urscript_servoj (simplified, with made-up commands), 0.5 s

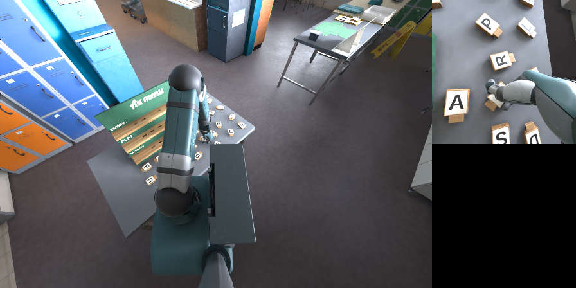R joints 99 49 111 19 83, 27 -446 10, 60 -2 -80, -80 3 -60, 0, tips 63 57 104, 21 42 63, 5 41 112. Torso joints 710. Base. Head -91 58. Camera -61 103 828, -1 -54 -84, -100 2 0
servoj([1.7233, 0.8588, 1.9443, 0.3396, 1.4551])
rq_move(255)
set_thumb([0.063, 0.057, 0.104])
set_index([0.021, 0.042, 0.063])
set_middle([0.005, 0.041, 0.112])
set_torso([0.710])
set_base([0.000, 0.000, 0.0000])
set_head([-1.5894, 1.0055])

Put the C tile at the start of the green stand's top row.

servoj([1.7236, 0.8664, 1.9404, 0.3358, 1.4548])
set_head([-1.5876, 1.0055])
